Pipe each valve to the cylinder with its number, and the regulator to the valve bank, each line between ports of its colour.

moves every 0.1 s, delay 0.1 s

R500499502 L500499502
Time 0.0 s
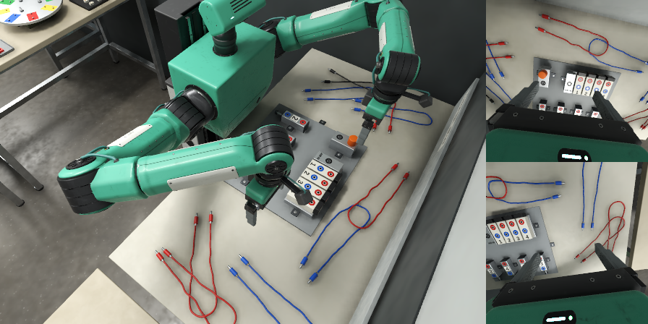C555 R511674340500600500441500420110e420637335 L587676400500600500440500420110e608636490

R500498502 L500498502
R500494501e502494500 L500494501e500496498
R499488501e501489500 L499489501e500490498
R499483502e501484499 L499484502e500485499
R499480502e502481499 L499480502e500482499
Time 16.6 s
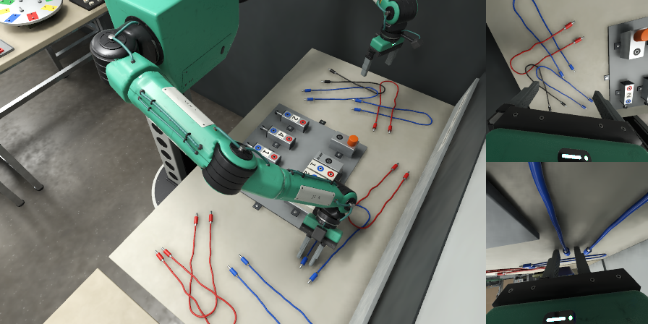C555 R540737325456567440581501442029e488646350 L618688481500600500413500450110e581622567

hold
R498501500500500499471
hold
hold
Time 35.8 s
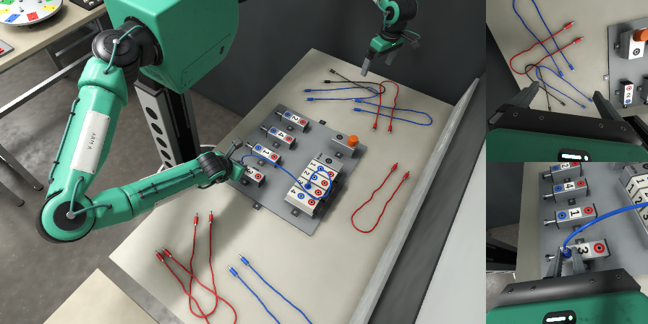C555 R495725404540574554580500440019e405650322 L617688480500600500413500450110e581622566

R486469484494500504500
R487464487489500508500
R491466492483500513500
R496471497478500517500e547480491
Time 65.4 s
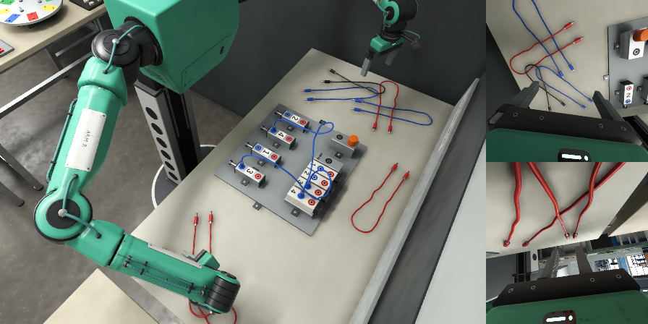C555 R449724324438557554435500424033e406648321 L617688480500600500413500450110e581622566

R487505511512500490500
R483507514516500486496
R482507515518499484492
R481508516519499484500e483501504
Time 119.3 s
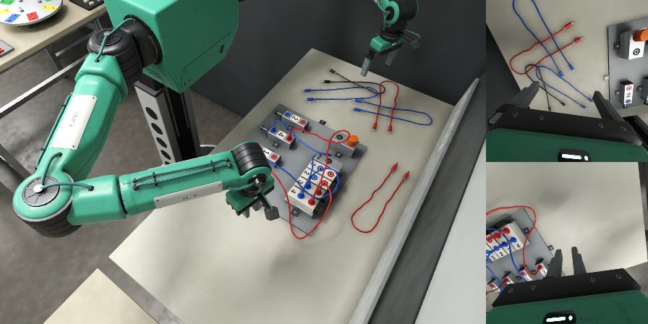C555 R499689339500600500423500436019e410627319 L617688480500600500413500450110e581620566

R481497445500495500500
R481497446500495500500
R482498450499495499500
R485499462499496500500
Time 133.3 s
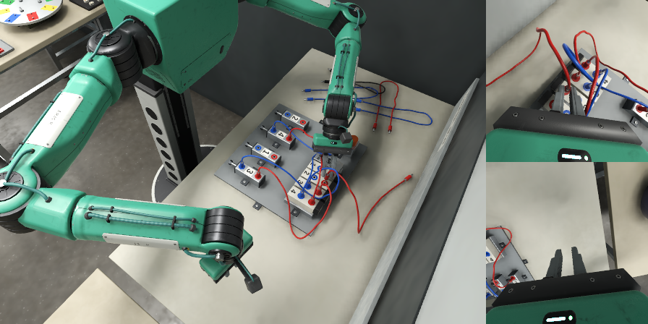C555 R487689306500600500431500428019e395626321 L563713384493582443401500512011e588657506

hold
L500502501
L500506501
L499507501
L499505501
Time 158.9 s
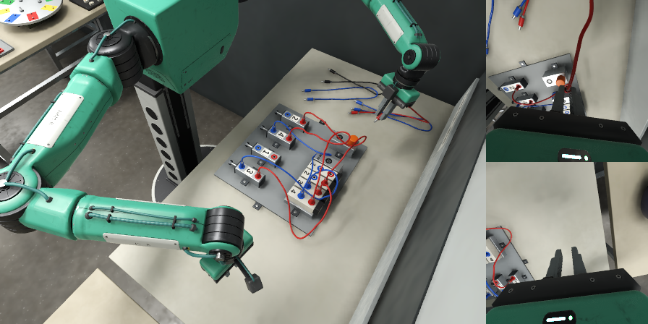C555 R487689306500600500431500428019e395626321 L606692425483598493540500409011e593628522

L462500468506521481500
L462500468504520480500e496488457
L462500467503520480500e493485454
L463503467501521480500
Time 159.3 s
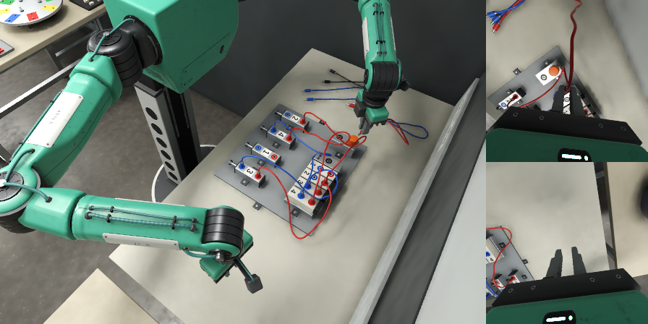C555 R487688306500600500431500428019e395626321 L590692411513599502511500401011e593622505

L466507470500521480500
L469514472498521479500
L472522475496520480500
L476530479495518483500e489511468
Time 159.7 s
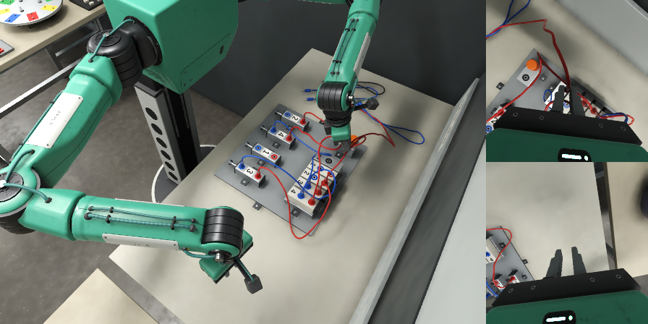C555 R487689306500600500431500428019e395626321 L575698398542591492480501402011e588620487

Re502500500 L481534484496514487500
L489532492497509492500
L496527499
L500512501
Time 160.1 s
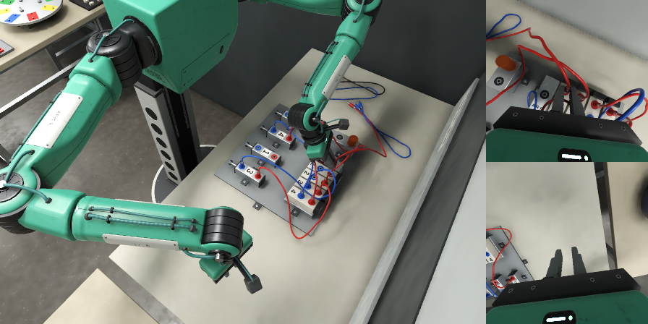C555 R487689306500600500431501428019e396626321 L569711392553582479463501407011e584626476

L500504502500500500500
hold
hold
hold
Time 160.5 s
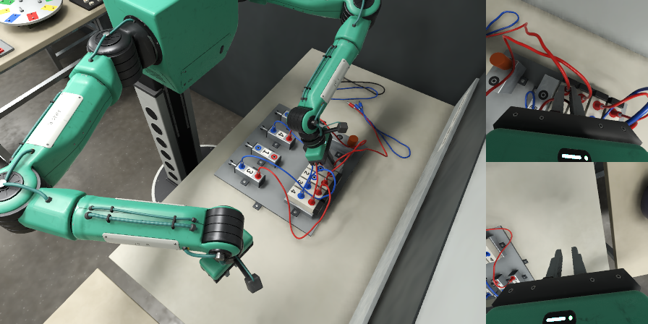C555 R487689306500600500431500428019e395626321 L569714392553582479463501407011e584629475

hold
L501499502
Le499498498
hold
hold
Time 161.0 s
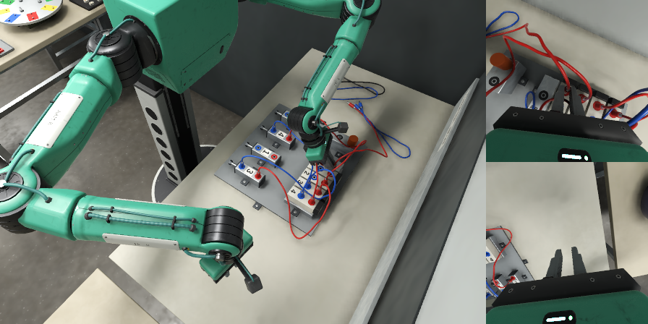C555 R487689306500600500431500428019e395626321 L569714392553582479463501407011e584628475

L500499502
hold
hold
hold
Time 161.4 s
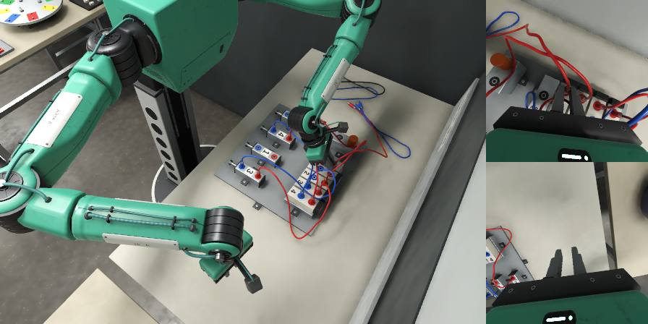C555 R487689306500600500431500428019e396626321 L569714392553582479463501407011e584628475

L499502501
L499505501
L499506501
L499505502
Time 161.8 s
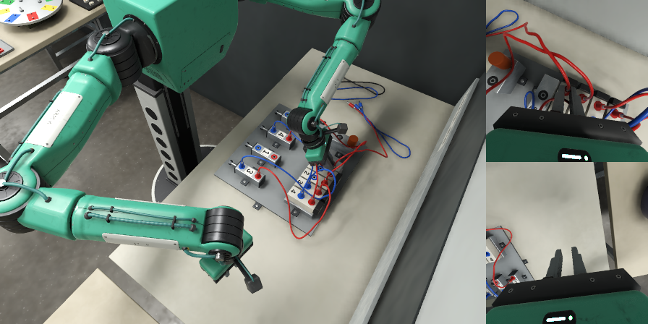C555 R487689306500600500431500428019e396626321 L569715392553582479463501407011e584629475

L499504502
L500503501
L500502501
L500501502
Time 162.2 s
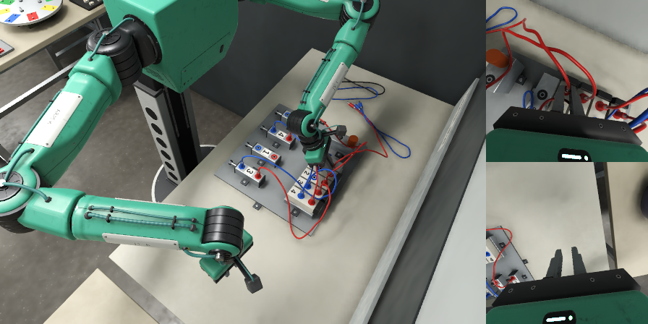C555 R487689306500600500431500428019e396626321 L569717392553582479463501407011e583631475

L500501502
L500500501
hold
hold
L500503501
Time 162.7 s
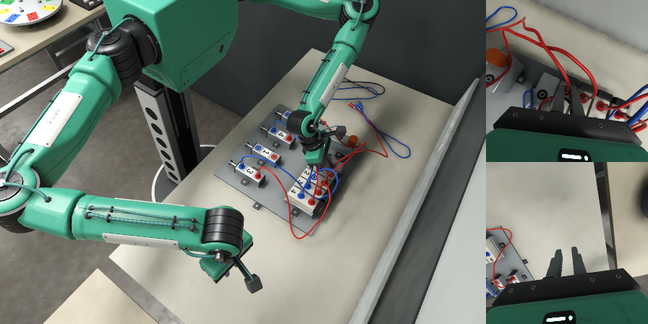C555 R487689306500600500431500428019e396626321 L569718392553582479463501407011e583631475

L500507501
L500510501
L500511501e498504496
L500513501501500503500e499504498
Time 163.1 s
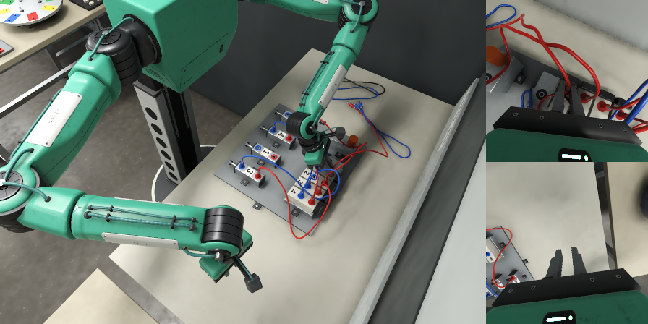C555 R487688306500600500431500428019e396626321 L569719392554582479463501407011e583632474

L501513501502500505500e500507501
L500513501500500500500
L499513502498500495500
L500513501499501498500
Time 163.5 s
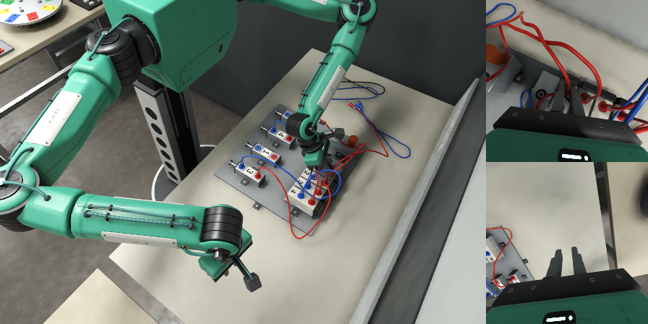C555 R487688306501600500431500428019e396626321 L569721392556580478463500407011e583633474

L500512501502501504500
L500512501502501506500
hold
hold
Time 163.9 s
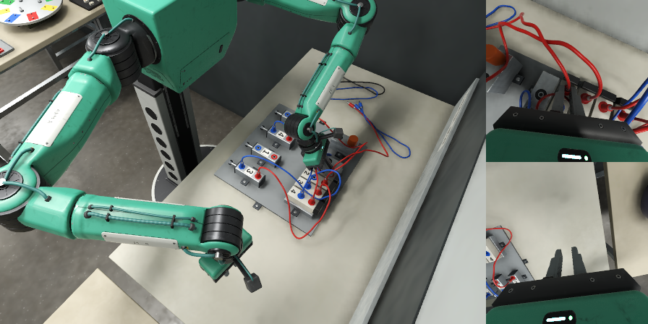C555 R487688306501600500431500428019e396626321 L569721392555580478463500407011e583633474

L500508501502500503500
L500504501
L500501501
L500498501
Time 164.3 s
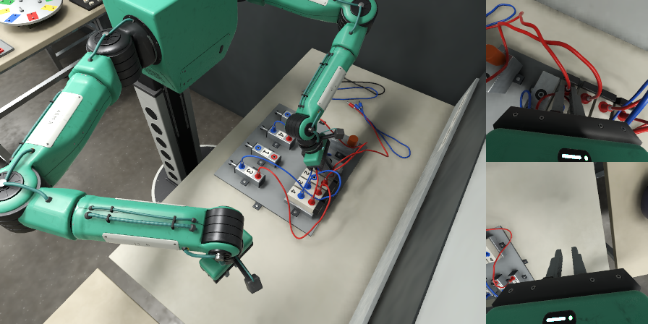C555 R487689306500600500431500428019e396626321 L569721392554581479463501407011e583633474

hold
hold
L499498501499500500510
L499498501499500500509
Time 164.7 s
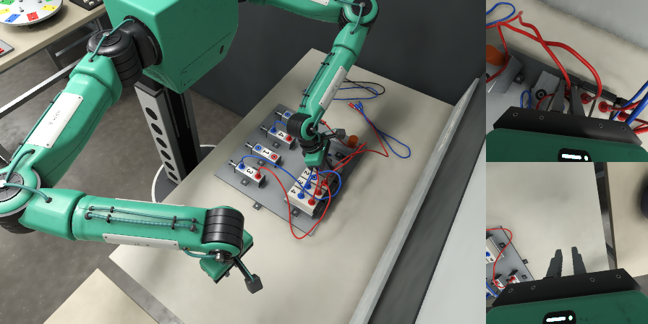C555 R487689306500600500431500428019e396626321 L569721392553582479463501407013e583633474

hold
L500500502500500500497
hold
hold
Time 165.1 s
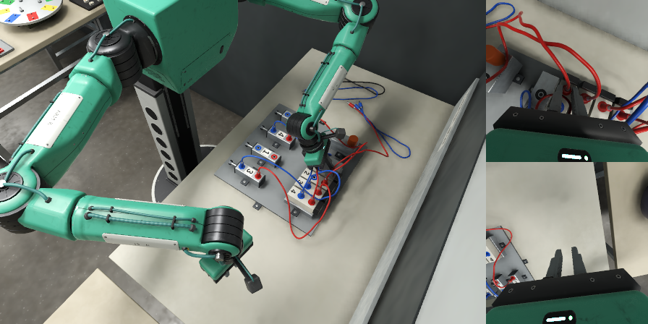C555 R487689306500600500431500428019e395626321 L569720392553582479463500407018e583633475

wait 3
L500499502500500500503
L499500502
L499500501
L499500501500500500497
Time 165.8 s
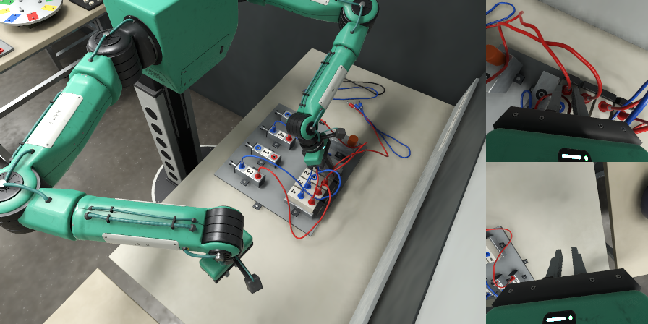C555 R487689306500600500431500428019e396626321 L569720392553582479463500407021e583633475

L500499501
hold
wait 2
L493489504e499493497
L487476506500500500503e500484498
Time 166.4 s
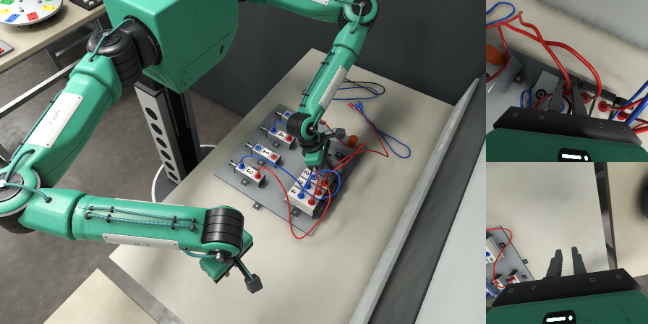C555 R487689306500600500431500428019e396626321 L569720392553582479463500407018e583633475

L483463507501500502500e502478502
Re503500499 L484456508502500505500e504475508
L493450513504503509497e509470522
L504451519505507513500e513470537
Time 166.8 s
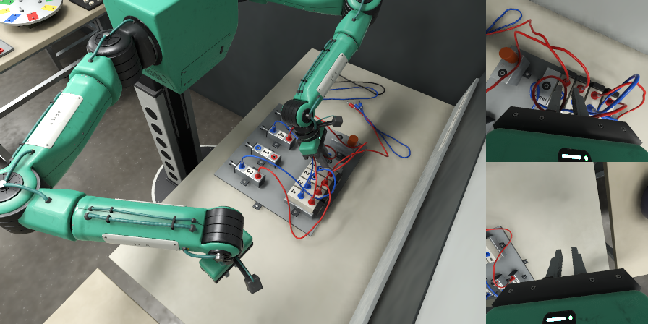C555 R487689306500600500431501428019e395626321 L563707395550584480463500407021e584624476

L517464532505512512500e516476554
L526478544505517509500
L530488550504518507500
L531493551504518506500
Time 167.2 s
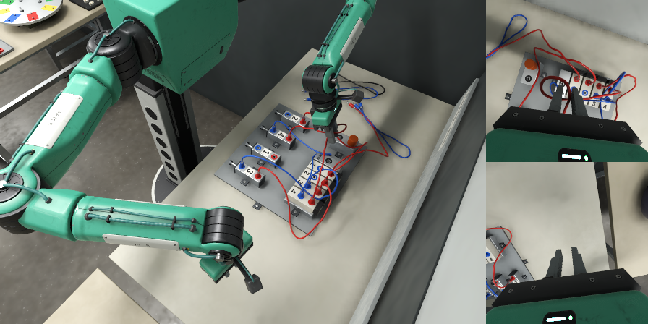C555 R487689306500600500431501428019e396626321 L568691407533592480447501415018e591613498

L530498552505517505503e502497565
L530499551505517505500
L531499552505517505500
L531500552505516504500
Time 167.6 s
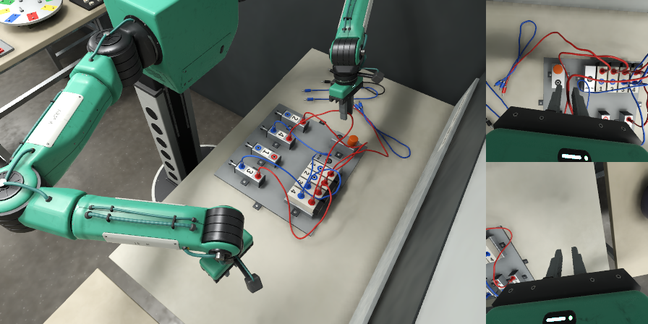C555 R487689306500600500431501428019e395626321 L582689428520596479427500432021e592613528

L531499553505516503500e488502551
L534497553505516503497e486500547
L542494557506515501500e485501544
L502500506499500500500 B500500500
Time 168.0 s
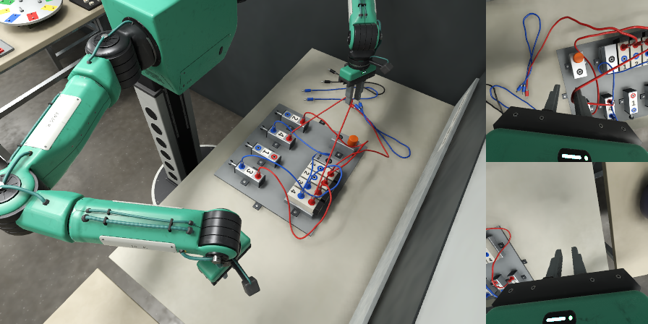C555 R486689305501600501430501428019e395627321 L590692445507598482412498453029e588615548

L506499511499500501503
L509496512
hold
hold
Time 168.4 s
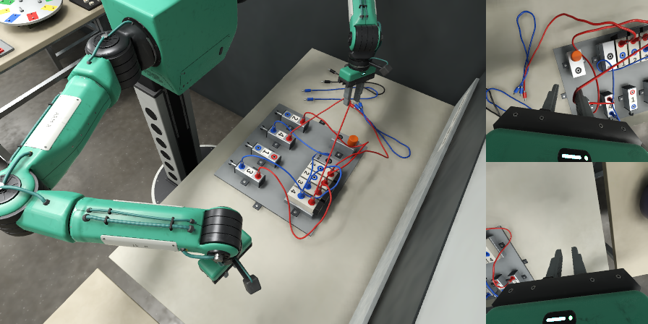C555 R487688306500600500431500428019e395626321 L589693445505598480411495454034e589616548

L507494509
L507495510
L507496509501499498506
L507496507
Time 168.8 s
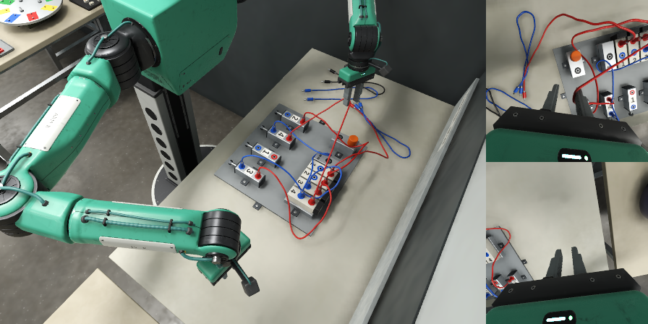C555 R486689305501600500430501428019e395626321 L589693444506598480411496454033e589616547

L506496507
L505496507
L504497506
hold
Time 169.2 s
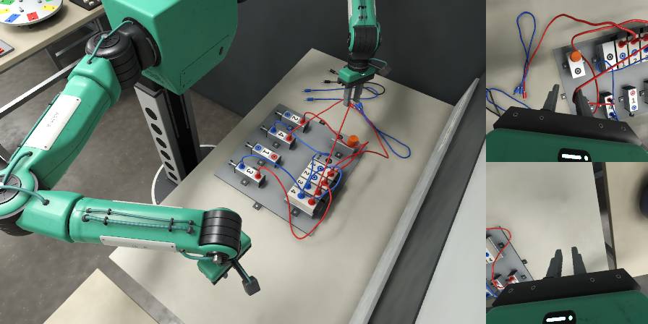C555 R486689305500600500430501428019e395626321 L589693444506598480411496454032e589616546

L504497506
L504497505
L501497503
L493497499
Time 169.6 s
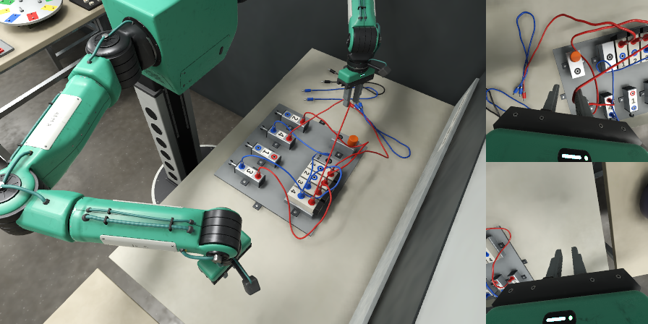C555 R486689305500600500430501428019e395626321 L589694443506598480412496454031e589616546

L486497495502499498500
L482497491502500497500e505494479
L480494488501500497510e504491477
L481489488
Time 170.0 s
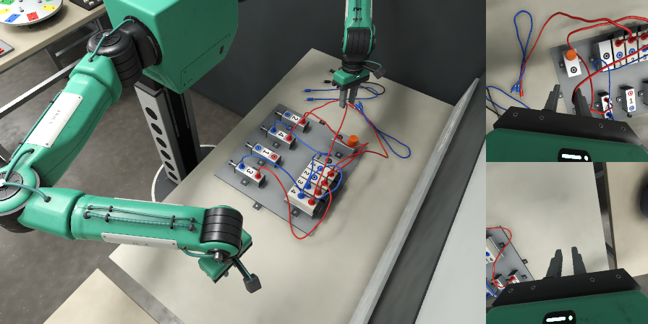C555 R487688306500600500431500428019e395626321 L585693442508598482412499453029e590615541

L484484490501500499492
L488482493
L492485496
L496492499
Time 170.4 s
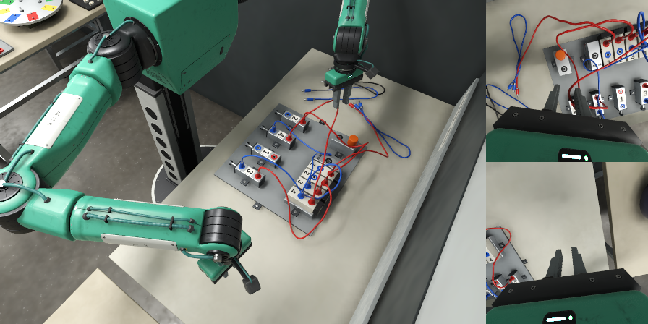C555 R486689306500600500430500428019e395627321 L577687437511598483412502453029e591611535

hold
hold
hold
hold
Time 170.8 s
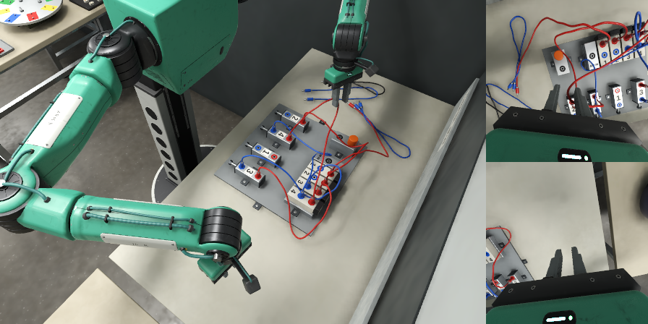C555 R486689306500600500430500428019e395627321 L576686436511598483412501453029e591610534

L501488503
L504477507500501501500
L515479519501504501500
L527488532503507502500e492499531
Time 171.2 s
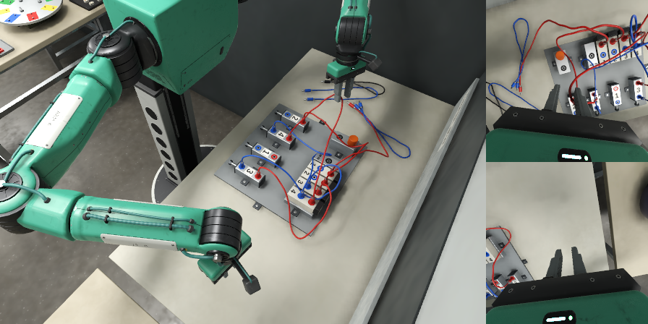C555 R486689306500600500430501428019e395627321 L577680438510598483411501454029e590609536

L537496541505510502500
L544496547505511501500
L549499555506510500500
L501498509499500500500 B500500500
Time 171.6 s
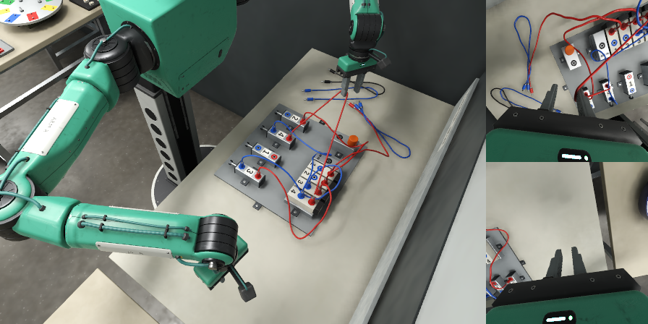C555 R485690303501600501430501429019e394627321 L584684444504599486406499466035e588612547

hold
L508492512501500499503
L508492510502500499500
L507492510
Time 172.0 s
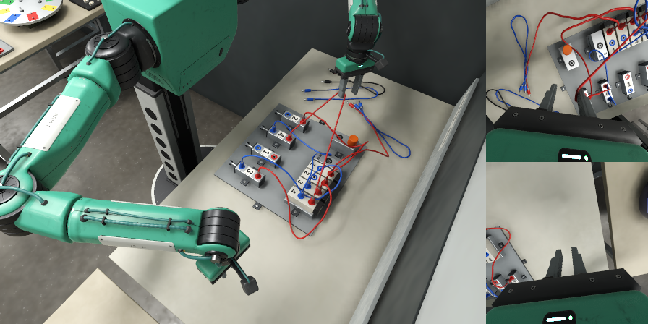C555 R486689305500600500430501428019e394627321 L584685445503599485406497466040e588612546

L506492511
L506493511
L506494510501500499507
L506494509
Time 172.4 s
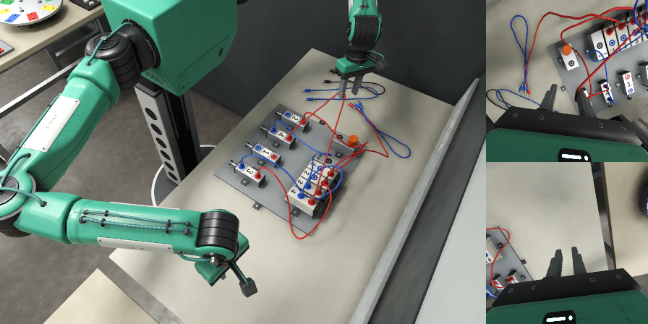C555 R485689305500600500430501429019e394627321 L584685444503599485406498467040e588612546

L505494508
L504495508
L504495508
L504495507
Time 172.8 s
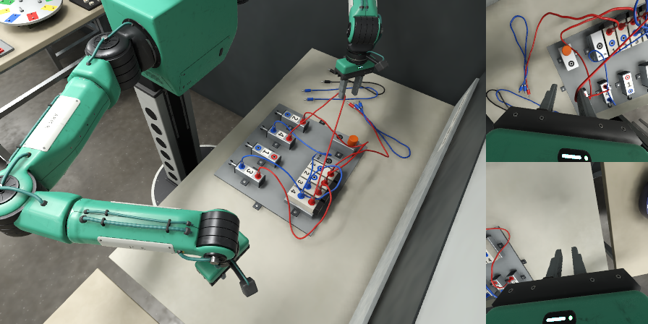C555 R485689305500600500430501429019e394627321 L584685444503599485406498467040e589612545

L504495507
L504496507501500499510
L499496504502500499508
L493495500503500500536
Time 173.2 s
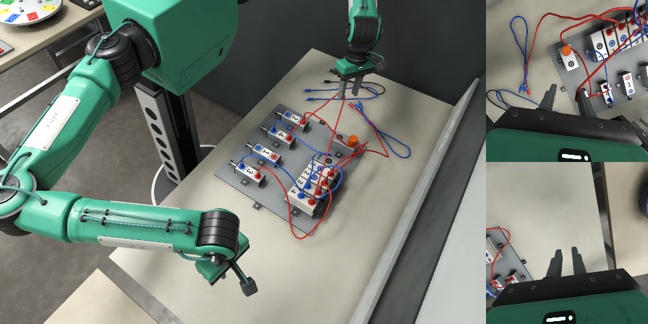C555 R485689305500600500430501429019e394627321 L584685444503599486406498467042e589612544

L486496495504500500500
L483498492505500500538
L484495491505501500500e503489474
L488488493505501501500e501487480
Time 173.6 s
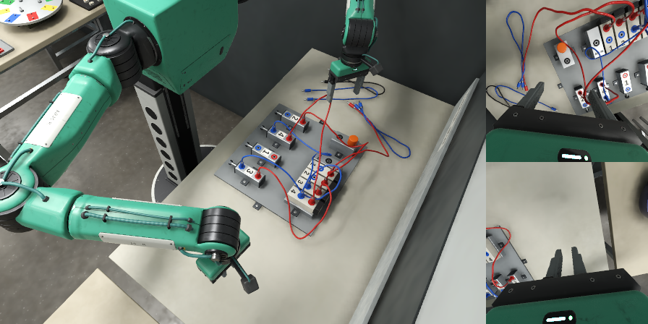C555 R486688306500600500430500428019e394627321 L578684441503600492406500466090e590610538

L493480496504500501500e500489487
L497476500504500502500
L499475502503500502500
L500477502503500501500
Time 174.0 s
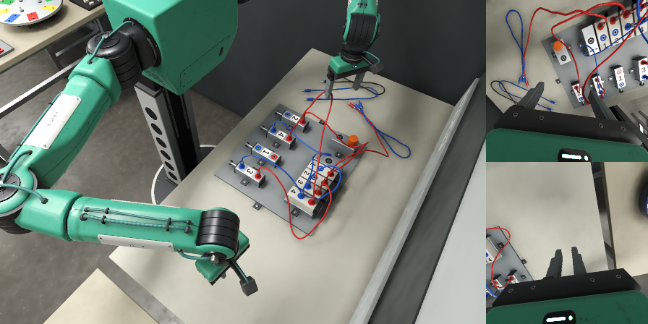C555 R485689305500600500430500429019e394627321 L576676439501600498406501467090e590605532

L500483501
hold
hold
hold
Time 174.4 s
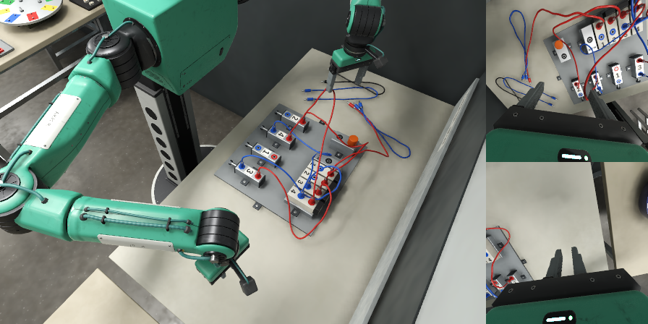C555 R485689305500600500430500429019e394627321 L576670439501600500406501467091e590602531

L500497502
L499487502
L500477502
L502471504e496488502
L503472507e496489506
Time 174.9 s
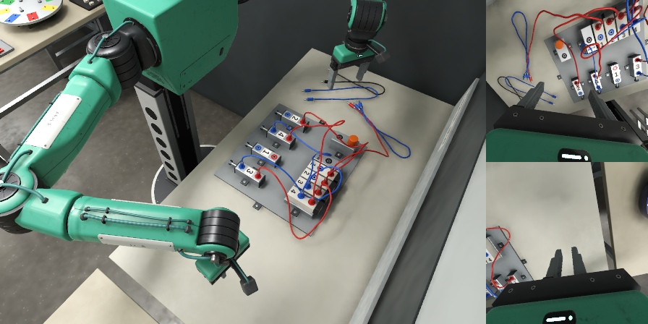C555 R485689305500600500430500429019e394627321 L576666439501600500406501467090e589601531

L507479512e496494510
L510488515
L507495512
L502498505
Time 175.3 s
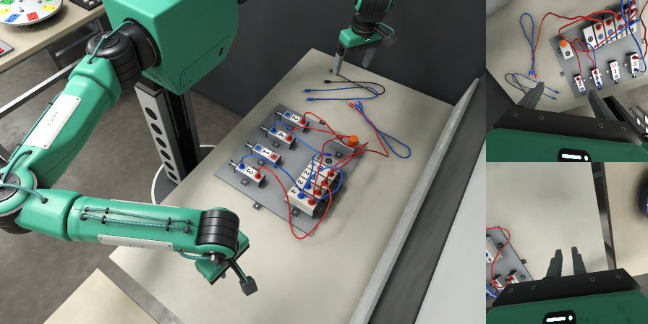C555 R485689305500600500430500429019e394627321 L579657443501600500406501467090e587598537

hold
hold
hold
hold
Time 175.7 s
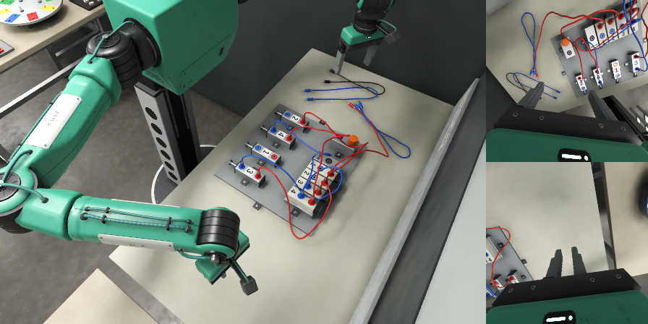C555 R485689305500600500430500429019e394627321 L579656444501600500406501467090e587598537

hold
hold
hold
hold
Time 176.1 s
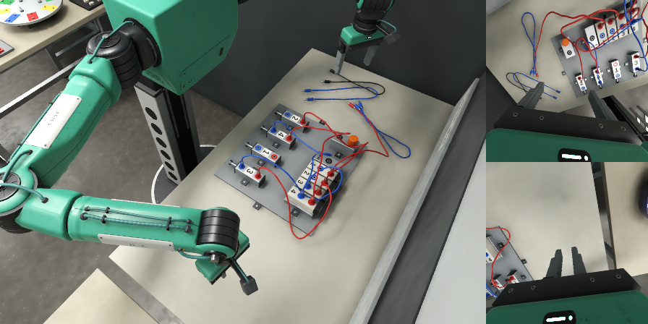C555 R485689305500600500430500429019e394627321 L579656444501600500406501467090e587598537

L506506508500502501493
L513514516500504501480
L521523525500505500500
L527529530500507500485
